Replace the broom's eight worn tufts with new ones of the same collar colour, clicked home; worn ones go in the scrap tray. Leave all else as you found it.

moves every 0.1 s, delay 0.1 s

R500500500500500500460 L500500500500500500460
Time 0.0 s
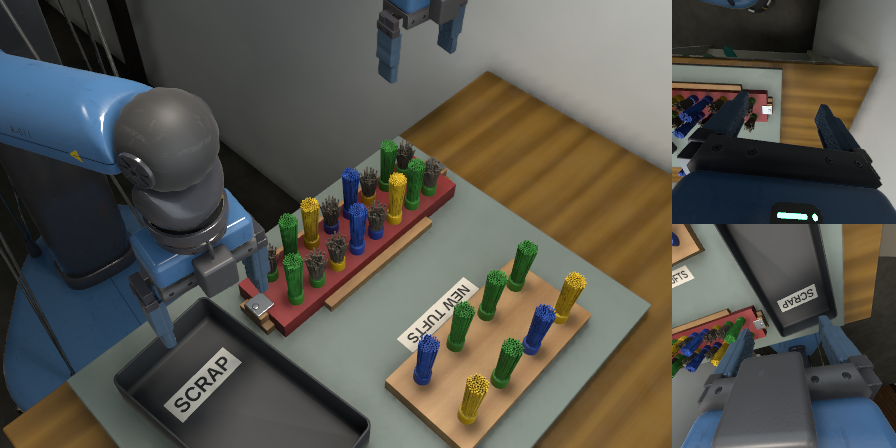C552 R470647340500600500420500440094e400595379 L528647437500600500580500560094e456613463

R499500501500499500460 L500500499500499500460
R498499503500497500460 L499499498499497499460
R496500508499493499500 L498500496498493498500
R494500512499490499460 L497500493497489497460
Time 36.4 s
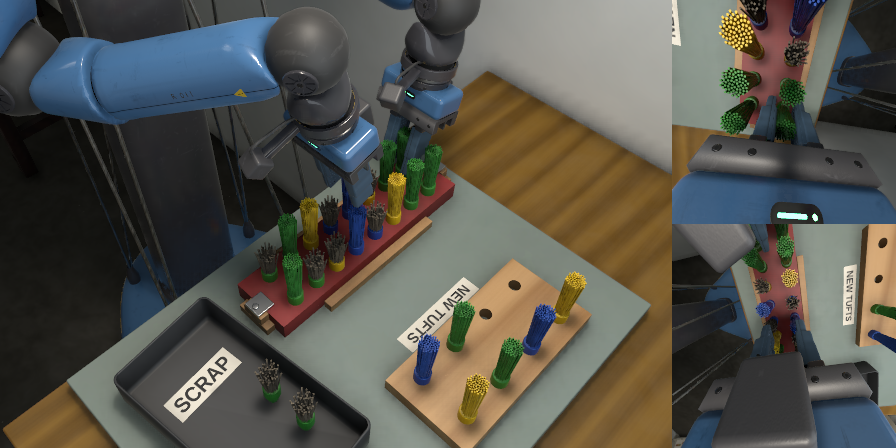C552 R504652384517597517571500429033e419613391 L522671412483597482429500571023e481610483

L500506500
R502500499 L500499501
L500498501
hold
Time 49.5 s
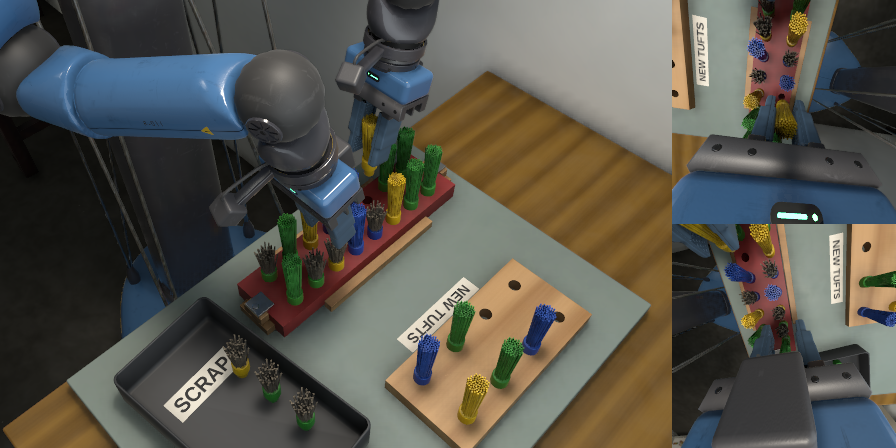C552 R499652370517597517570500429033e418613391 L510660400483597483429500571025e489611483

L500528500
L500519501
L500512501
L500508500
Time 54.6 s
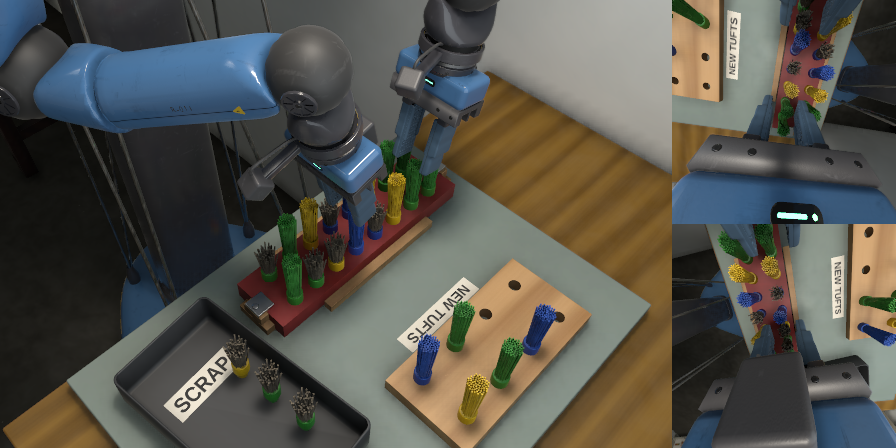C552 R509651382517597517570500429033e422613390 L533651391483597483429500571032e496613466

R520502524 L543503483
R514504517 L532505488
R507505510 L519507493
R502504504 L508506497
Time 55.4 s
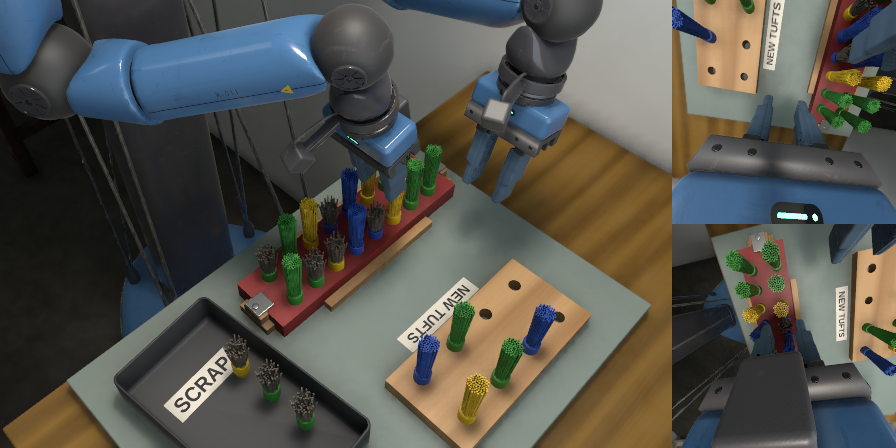C552 R514654388517597517570500429033e427613390 L545654386483597483429500571032e504612456

hold
hold
R500502500 L499504499
R500507500 L499510499
R500513499 L500518500
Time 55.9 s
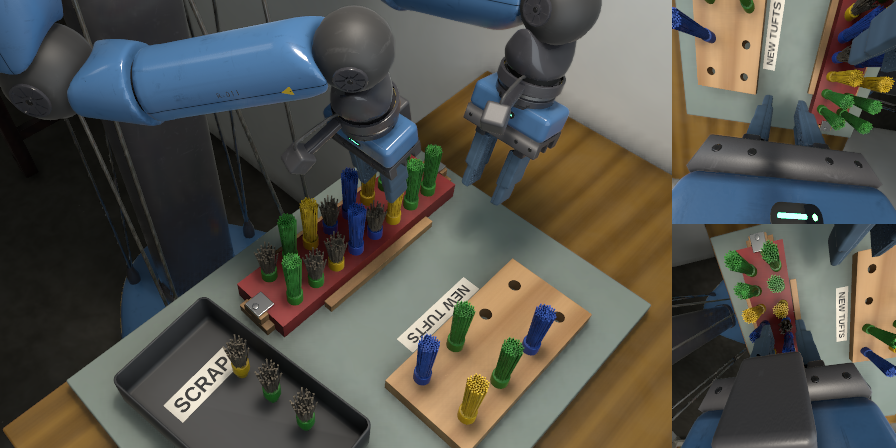C552 R514656388517597517570500429033e427613390 L545657386483597483429500571032e504613456

R500519499 L500526501
R500525500 L500535500
R500528500 L500540500
R500525500 L500537500
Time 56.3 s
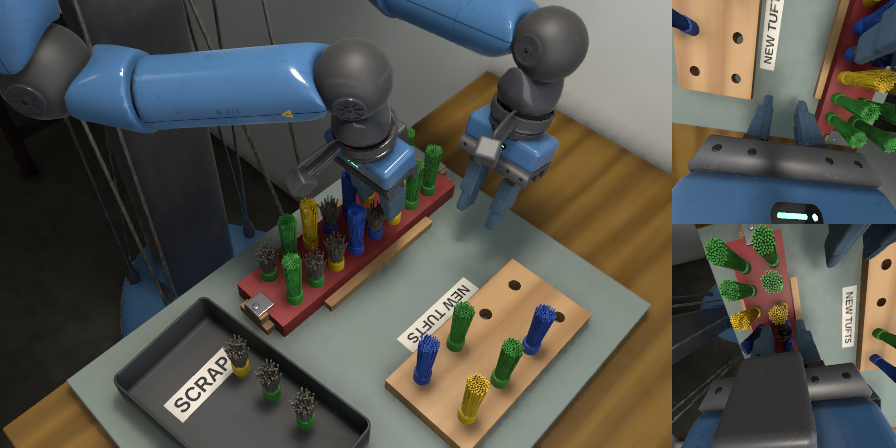C552 R514665388517597517570500429033e426613390 L545670386483597483429500571032e504613457

R500519500 L500530501
R499513500 L500520501
R499508500500500500467 L500512500
R500503500 L500508500
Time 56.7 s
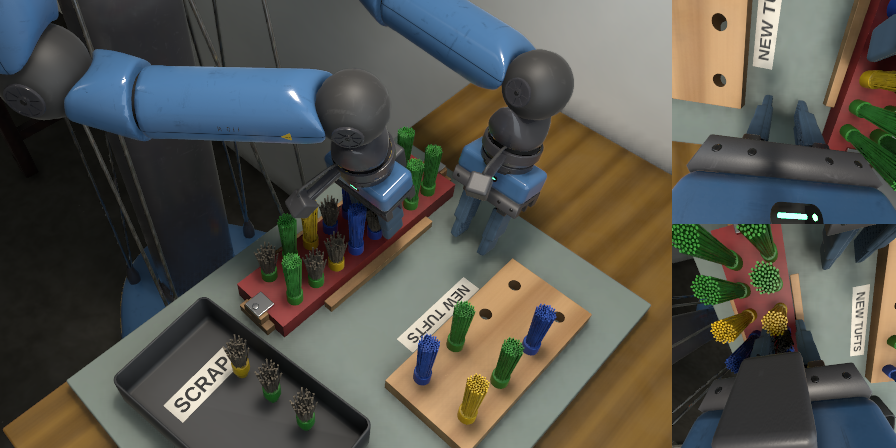C552 R514672388517597517570500429033e425613390 L545680386483597483429500571032e504613456

L500507500
L500506500
L500505499
L500507499
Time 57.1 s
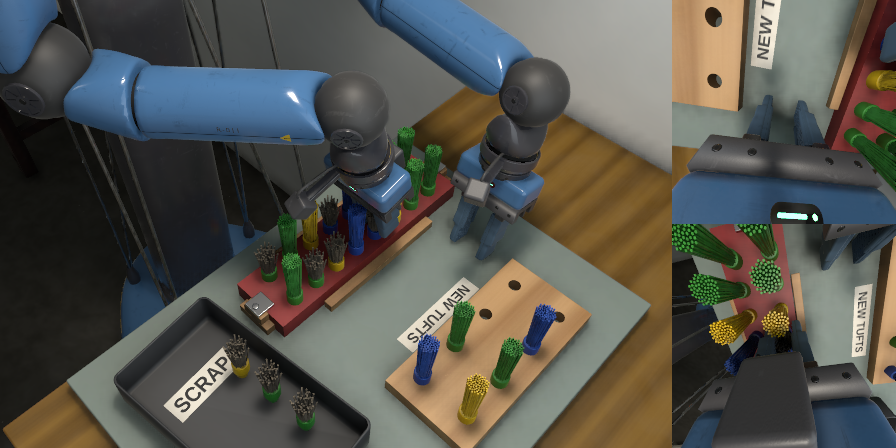C552 R514672388517597517570500429023e425613390 L545682386483597483429500571032e504612456

L499508499
R501496499
R501492499
R501488500
R501482499
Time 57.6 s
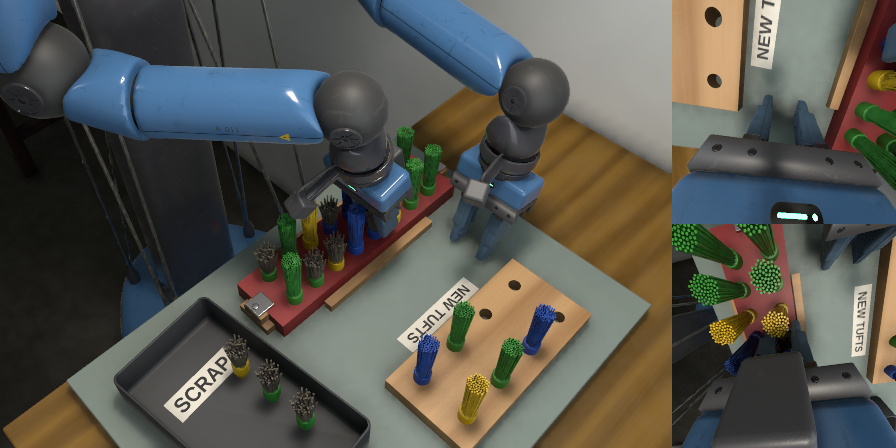C552 R514672388518597516570499429022e425613390 L545682386483597483429500571032e504613456

R501471499 L499505499
R500465499 L499501499499501500503
R500464500 L499492499499501501503
R500459498500500500500 L500480499
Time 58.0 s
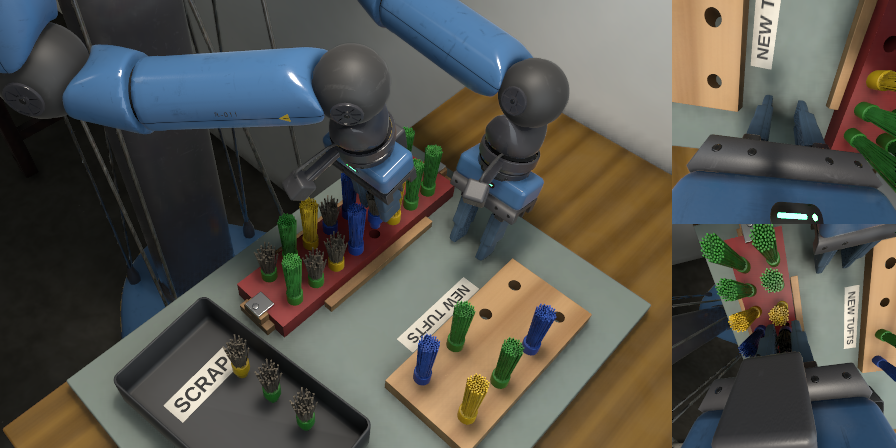C552 R514660388517597517570500429022e426613390 L544682386483597483430500571032e504613456

R497463490 L501466500
R492473480 L499456500
R486485467 L499452499
R483494456 L500454495
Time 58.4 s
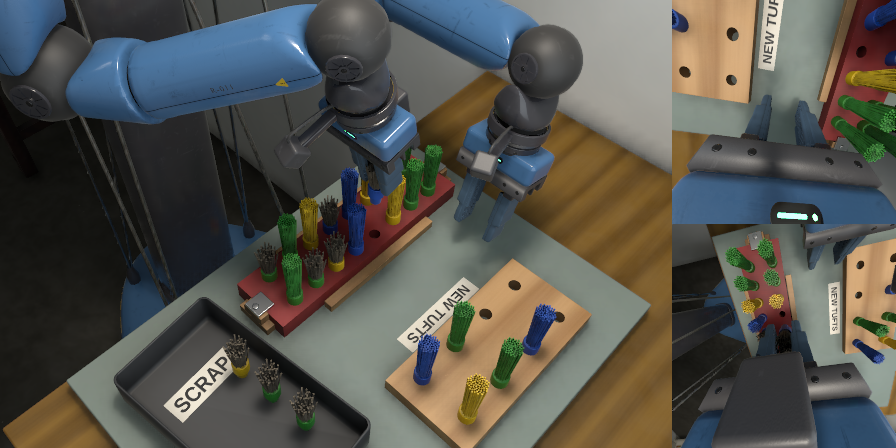C552 R512646381518597517570500429022e427613389 L545666385483597483430500571035e504613457

R482499451 L504465483
R481501450 L509477469
R482502450 L512489458
R482502449 L514496452
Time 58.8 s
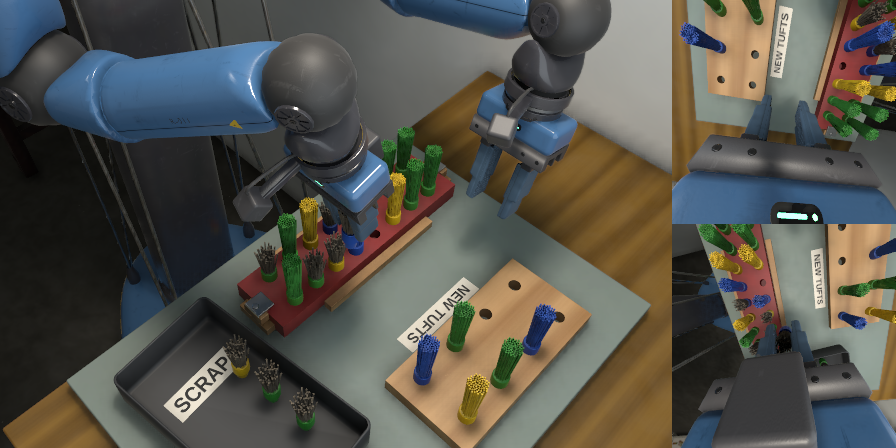C552 R503645358518597518570500429022e427613386 L548652373483597483430500571035e511610446

R482503450 L514499450
R482506451 L514500451
R481511451 L512501456
R482515453 L510503463
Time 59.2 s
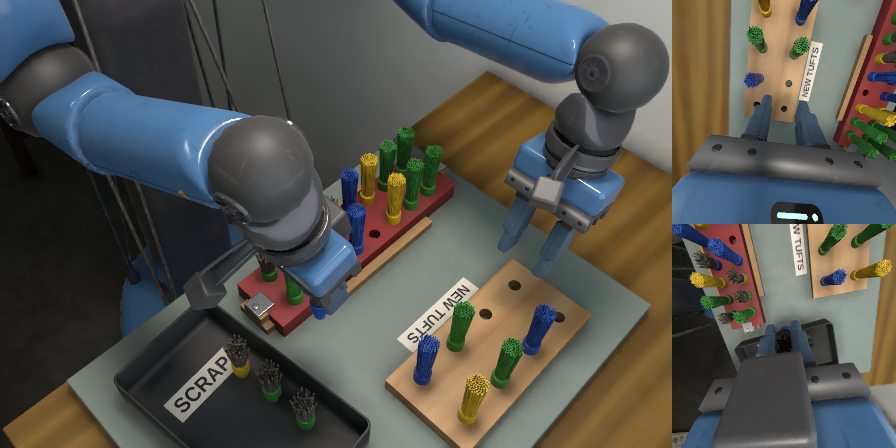C552 R495647339518597518570500429022e429612380 L553652354482597483430499571035e520603429

R484516458 L507506475
R487514464 L504508488
R491510474 L502505496
R494506485
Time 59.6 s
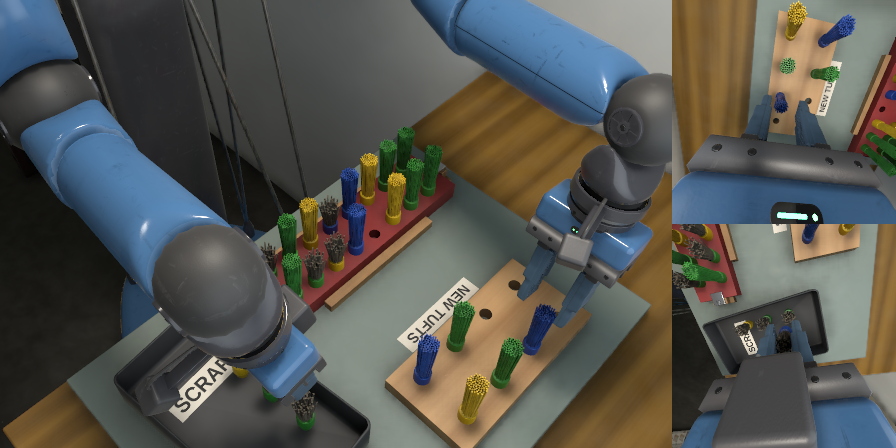C552 R489654321518597518570500429022e431610373 L555655345482597483430499571035e523599423

R497502494
hold
hold
R500500500
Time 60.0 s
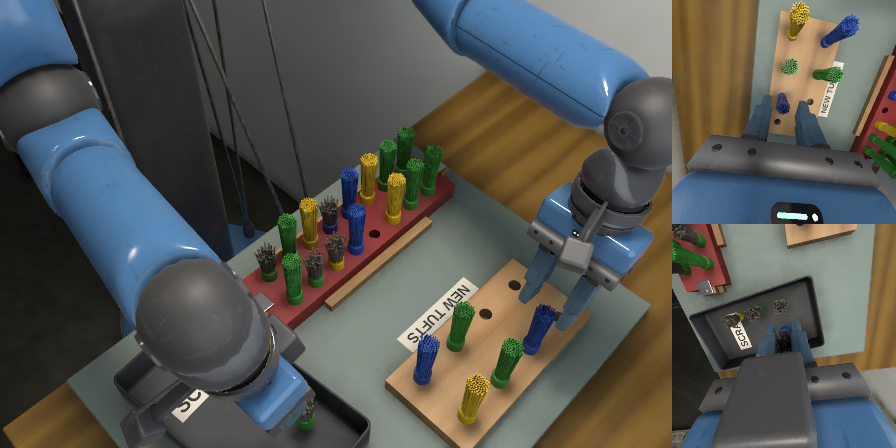C552 R488655319517597517570500429022e431610373 L555655345482597483430500571035e523599423

hold
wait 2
R501504500 L500504500
R501511500 L500510500
R501521500 L500518500
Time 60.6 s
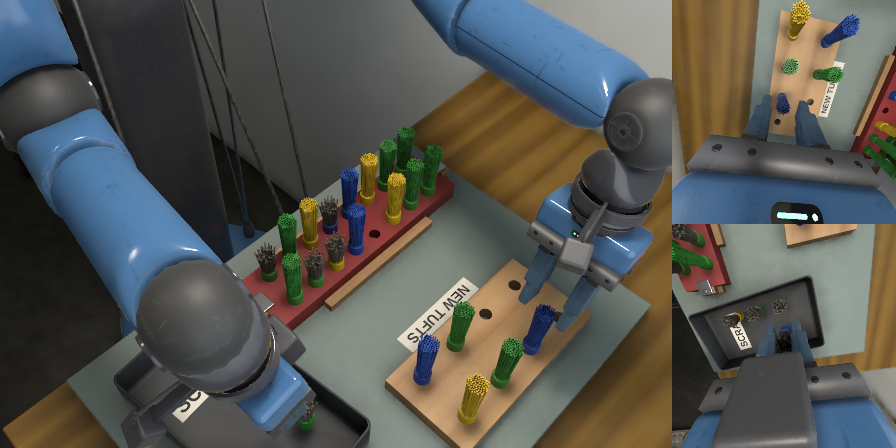C552 R488657318517597517570500429022e431610373 L556657345482597483430500571035e523599423

R500528500 L500524500
R500530500 L499528500
R500528500 L499527500
R500521500 L500520501
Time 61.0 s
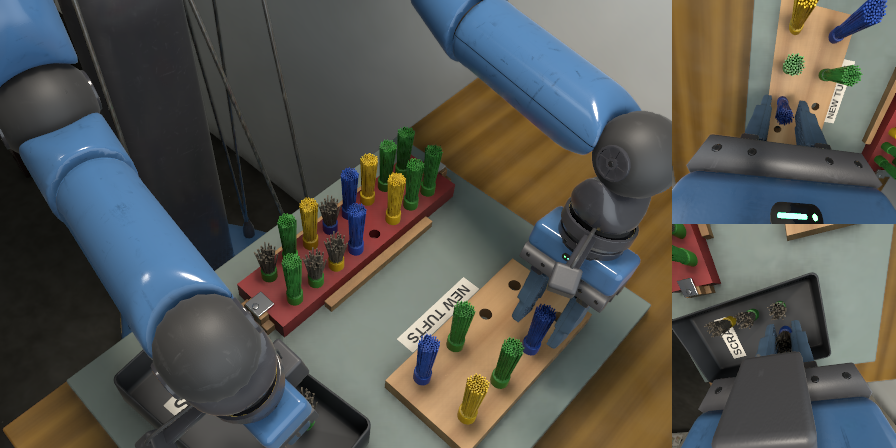C552 R488668318517597517570500429022e431610373 L555668345482597483430500571035e524598421

R500513500500500500511 L500512501500500499465
L500505500
L500502500
hold
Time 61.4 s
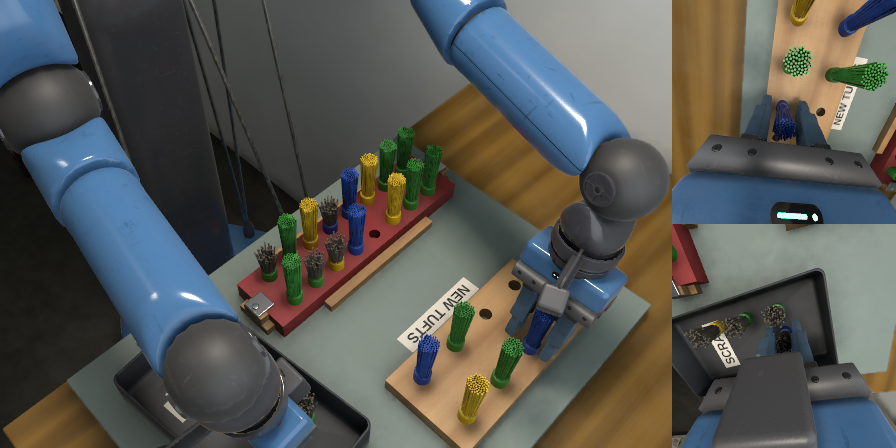C552 R488673318517597517570500429022e431610373 L555672345483597483430500571033e524598421

hold
hold
L500499500
R500498500 L500495500
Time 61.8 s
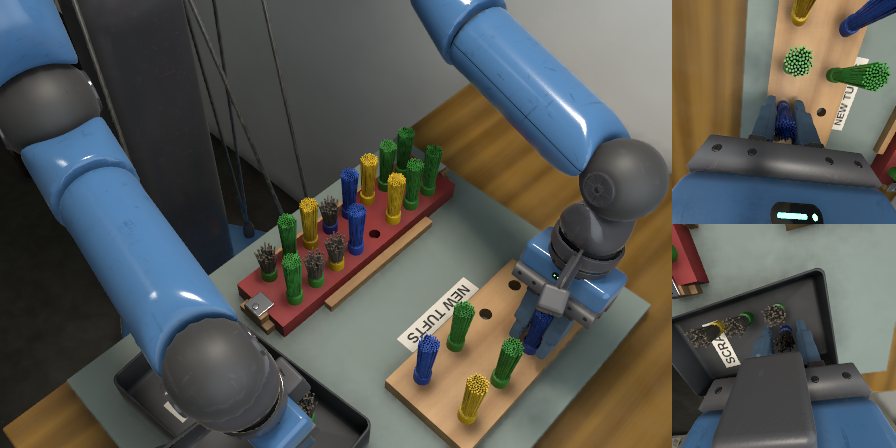C552 R488673318517597517570500429033e431610373 L555672345483597483430500571025e524598421

R500495500 L500489500
R500490500 L500481500
R500485500 L500473500
R499479501 L499463501
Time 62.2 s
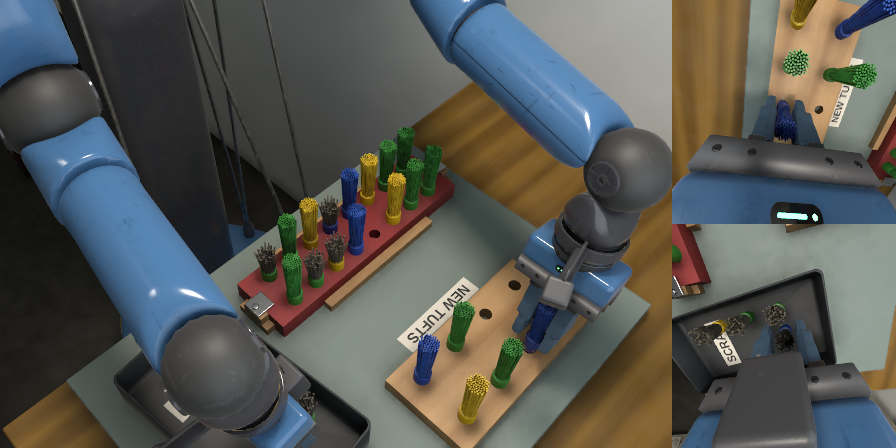C552 R488670318517597517570500429033e431610373 L556666345483597483430500571025e523599422

R500475501 L498456502
R501472504 L494457505
R501471508 L487465511
R501476514 L477478521
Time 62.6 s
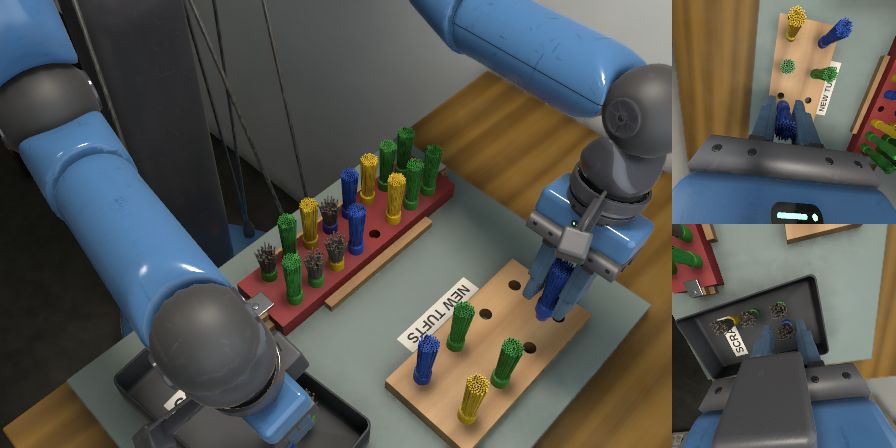C552 R488659319517597517570500429033e431611374 L554648346484597483430501571025e521601425

R503483519500500500500 L468490529
R504490526 L463497533
R504495530 L461500535
R505499532 L461501535
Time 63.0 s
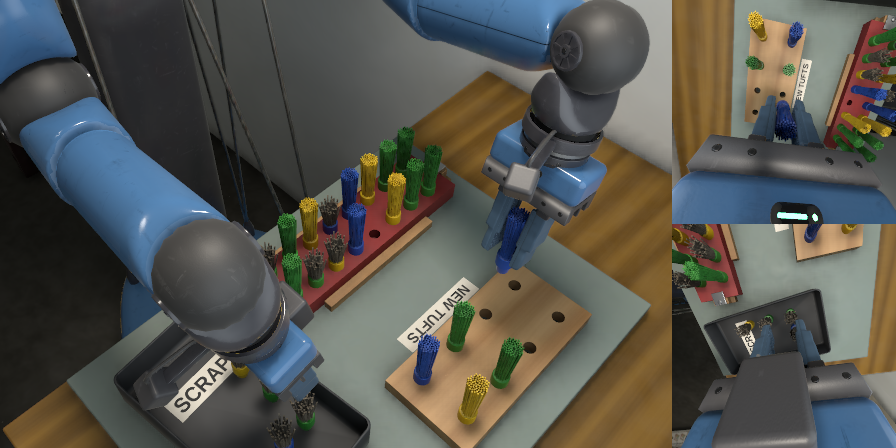C552 R490652329517597517570500429033e428612379 L540644359484597483430501571025e511609439

R505500533 L461501535
R505500533 L462500534
R505500532 L462500533
R504500529 L466501530
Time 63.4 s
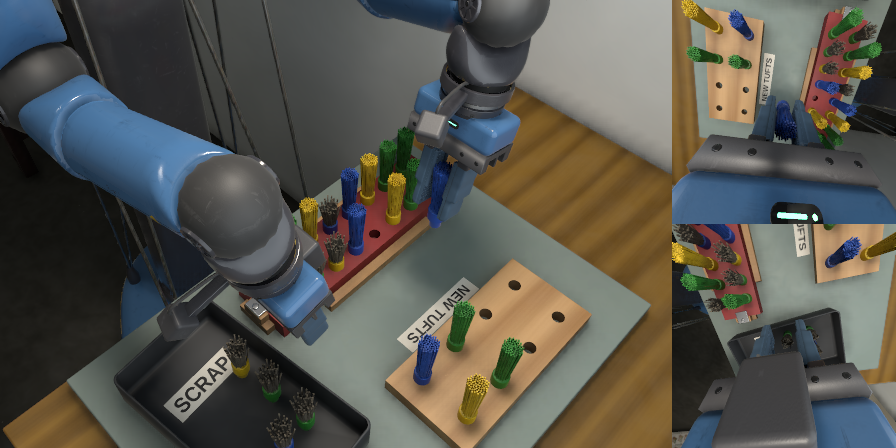C552 R492652343517597517570500429033e424613386 L523644375484597483430501571025e501613456

R504500526 L472501526
R503500522 L480500518
R503500517 L488500510
R502500511 L495500504
